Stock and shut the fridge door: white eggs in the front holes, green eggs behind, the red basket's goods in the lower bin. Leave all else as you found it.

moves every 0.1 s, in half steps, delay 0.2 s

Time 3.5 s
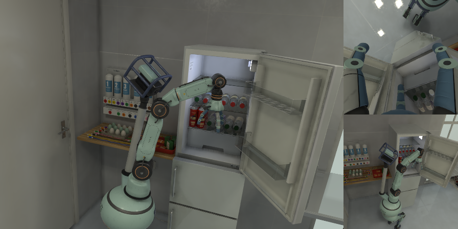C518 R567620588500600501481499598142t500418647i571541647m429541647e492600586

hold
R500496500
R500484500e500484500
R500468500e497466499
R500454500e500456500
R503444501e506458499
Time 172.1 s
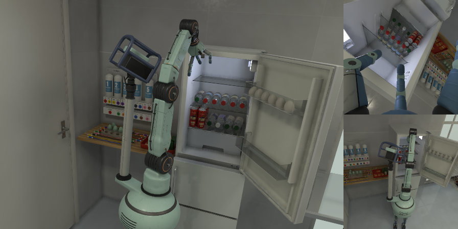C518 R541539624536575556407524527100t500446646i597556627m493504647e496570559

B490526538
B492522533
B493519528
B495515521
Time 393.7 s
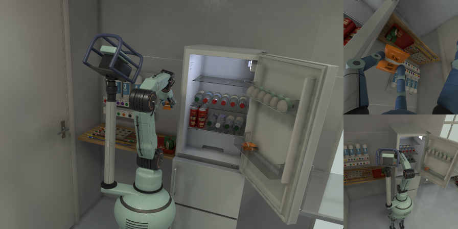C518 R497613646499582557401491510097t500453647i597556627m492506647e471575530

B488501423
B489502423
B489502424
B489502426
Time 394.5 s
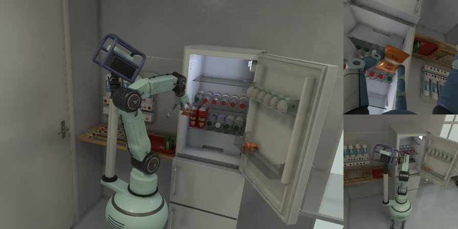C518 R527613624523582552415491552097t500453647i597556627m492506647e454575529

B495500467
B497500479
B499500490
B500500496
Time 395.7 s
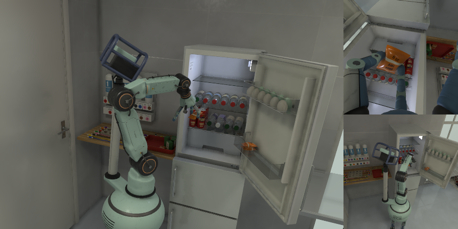C518 R538613612532582547426492566097t500453647i597556627m492506647e448575532

B500500497
B500500497
B501500496
B501500496
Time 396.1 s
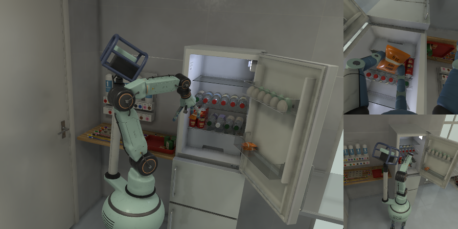C518 R538613611533582546426492567097t500453647i597556627m492506647e448575532

B501500495
B500500495
B500500494
B501500494
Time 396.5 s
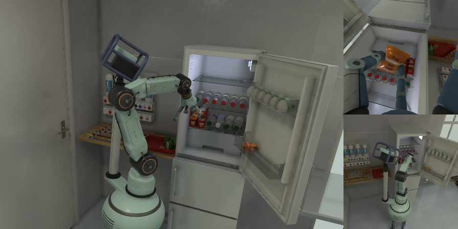C518 R539613611533582546427492568097t500453647i597556627m492506647e448575533

B501500493
B501500493
B501500493
B501500492
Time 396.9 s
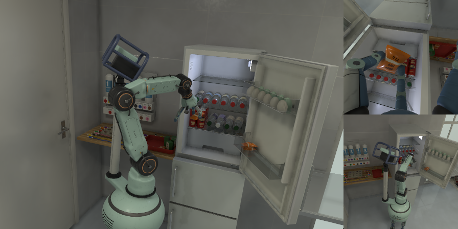C518 R540613610534582545428492569097t500453647i597556627m492506647e448575533

B501500492
B501500492
B501501491
B501501491
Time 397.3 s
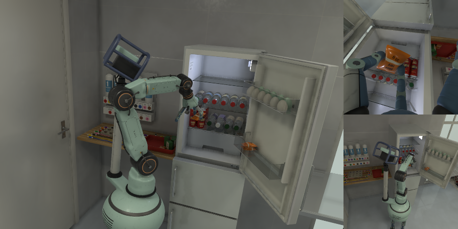C518 R542613608535582544430492571097t500453647i597556627m492506647e448575534

B501500491
B501500491
B501500491
B501500491
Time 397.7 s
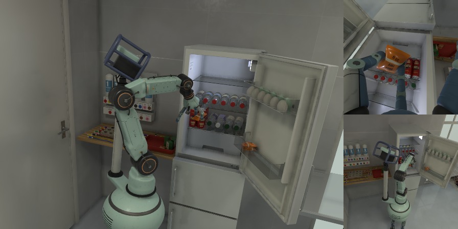C518 R544613607537582543432492573097t500453647i597556627m492506647e448575536

B501500491
B501500491
B502500491
B502500491
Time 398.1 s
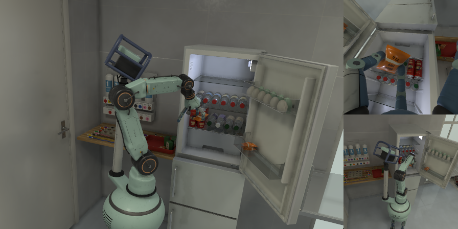C518 R545613605538582543434492575097t500453647i597556627m492506647e448575537

B501500492
B501500492
B501500492
B501500492
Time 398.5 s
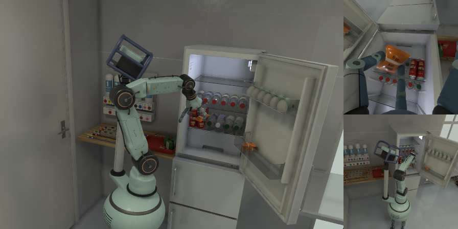C518 R547613604539582542436492576097t500453647i597556627m492506647e448575538

B501500493
B501500493
B500500494
B500500494
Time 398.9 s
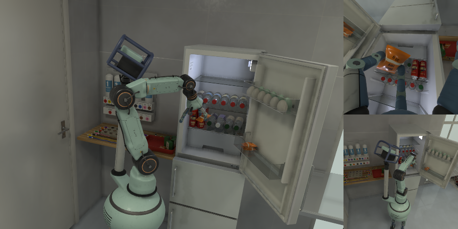C518 R549613603540582541438492578097t500453647i597556627m492506647e448575539

B501500494
B501500495
B501500496
B500500496
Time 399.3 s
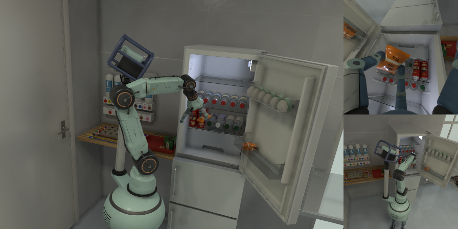C518 R550613601540582540439492579097t500453647i597556627m492506647e448575539

B500500496
B500500497
B501500498
B501500498
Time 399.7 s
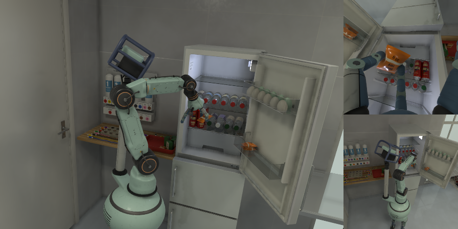C518 R550613601541582540440492580097t500453647i597556627m492506647e448575540

hold
hold
B500500494
B502501482
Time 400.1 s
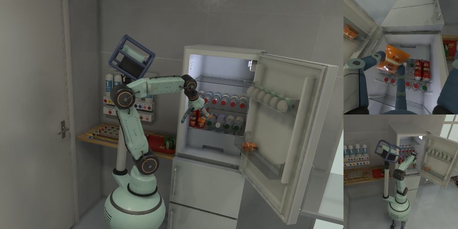C518 R551613601541582539440492580097t500453647i597556627m492506647e448575540

B504501467
B506500454
B507500442
B509500433
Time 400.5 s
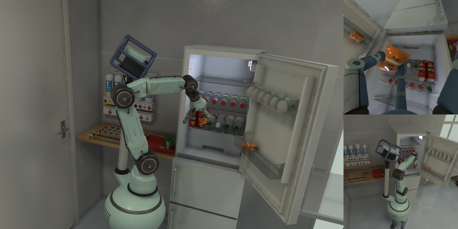C518 R555613596544582537446492584097t500453647i597556627m492506647e448575542

B509500429
B509500426
B509500428
B509500433
